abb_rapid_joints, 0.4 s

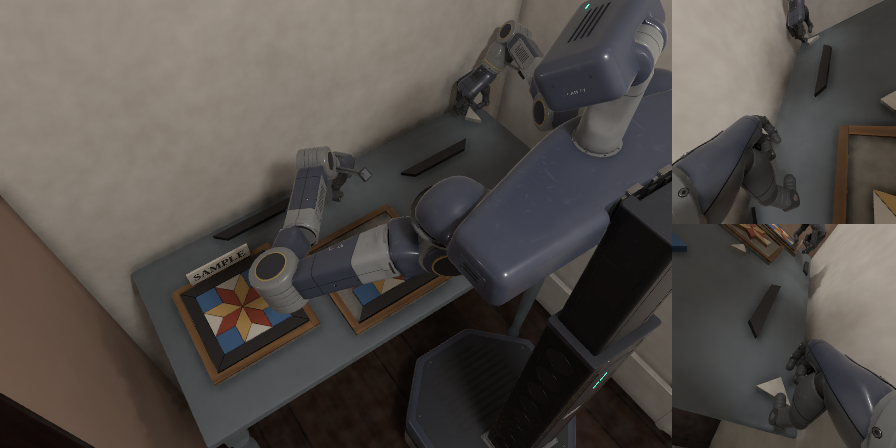R joints 22 60 3 26 33 -95 -105, 591 -306 26, 0 0 -100, 14 99 0, 23, tips 17 20 106, 16 74 108, 6 43 74, -10 40 66, -22 39 59. L joints 58 72 -96 93 82 -49 -18, 510 170 88, 0 0 -100, -64 77 0, 33, tips 16 -14 108, 16 -80 110, 6 -43 74, -10 -40 66, -22 -39 59. Torso joints 608. Base. Camera -273 571 1133, 54 -25 -81, -51 -86 -8
T_ROB_R: MoveAbsJ [21.8,59.5,3.0,25.9,33.1,-95.2,-105.2], vmax, fine, tool0;
T_ROB_R: g_MoveTo 23.1;
T_ROB_R: Set_thumb [16.5,20.4,106.2];
T_ROB_R: Set_index [16.4,73.5,107.9];
T_ROB_R: Set_middle [6.1,43.4,73.8];
T_ROB_R: Set_ring [-9.7,40.4,65.7];
T_ROB_R: Set_little [-21.5,39.3,59.5];
T_ROB_L: MoveAbsJ [57.5,71.8,-96.2,92.5,81.7,-48.8,-17.5], vmax, fine, tool0;
T_ROB_L: g_MoveTo 33.0;
T_ROB_L: Set_thumb [15.5,-13.8,108.5];
T_ROB_L: Set_index [15.9,-80.0,109.7];
T_ROB_L: Set_middle [6.2,-43.5,74.2];
T_ROB_L: Set_ring [-9.6,-40.2,65.7];
T_ROB_L: Set_little [-21.6,-39.4,59.1];
Set_torso [608.0];
Set_base [0.0,0.0,0.0];

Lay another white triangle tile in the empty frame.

T_ROB_R: MoveAbsJ [22.1,60.2,3.1,20.7,33.2,-91.6,-108.0], vmax, fine, tool0;
T_ROB_R: Set_thumb [16.5,20.2,106.2];
T_ROB_R: Set_middle [6.1,43.4,73.9];
T_ROB_R: Set_ring [-9.8,40.4,65.5];
T_ROB_R: Set_little [-20.9,39.1,58.7];
T_ROB_L: g_MoveTo 33.1;
T_ROB_L: Set_thumb [15.5,-13.7,108.5];
T_ROB_L: Set_index [15.9,-80.2,109.7];
T_ROB_L: Set_middle [6.2,-43.7,73.7];
T_ROB_L: Set_ring [-9.6,-40.2,65.8];
T_ROB_L: Set_little [-21.4,-39.3,59.1];
Set_base [0.0,0.2,0.0];
